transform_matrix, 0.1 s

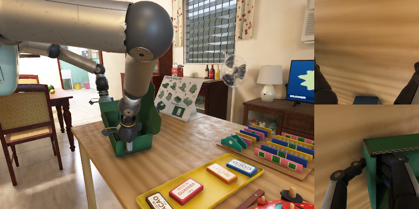R 438 -89 41, 7 43 -90, 13 89 43, 4, tips 0 -8 144, 23 14 145, 0 13 145, -23 13 145. L 512 320 51, -4 -27 -96, 17 95 -27, 126, tips 0 102 125, 23 -102 129, 0 -104 128, -23 -102 129. Base. Camera 151 -751 411, 55 80 -25, 82 -58 -4
right matrix: -0.990 0.128 0.067 0.438 0.144 0.892 0.429 -0.089 -0.005 0.434 -0.901 0.041; gripper: 0.004; thumb: 0.000 -0.008 0.144; index: 0.023 0.014 0.145; middle: 0.000 0.013 0.145; ring: -0.023 0.013 0.145
left matrix: -0.985 0.167 -0.038 0.512 0.171 0.949 -0.265 0.320 -0.009 -0.268 -0.963 0.051; gripper: 0.126; thumb: 0.000 0.102 0.125; index: 0.023 -0.102 0.129; middle: 0.000 -0.104 0.128; ring: -0.023 -0.102 0.129
base: 0.000 0.000 0.000

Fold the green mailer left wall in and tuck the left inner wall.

right matrix: -0.990 0.127 0.065 0.437 0.143 0.892 0.428 -0.088 -0.003 0.433 -0.901 0.038; gripper: 0.000; thumb: 0.000 0.006 0.138; index: 0.023 0.003 0.141; middle: 0.000 0.003 0.141; ring: -0.023 0.004 0.141
left matrix: -0.985 0.167 -0.038 0.512 0.171 0.949 -0.266 0.320 -0.009 -0.268 -0.963 0.050; thumb: 0.000 0.102 0.126; index: 0.023 -0.101 0.129; middle: 0.000 -0.102 0.130
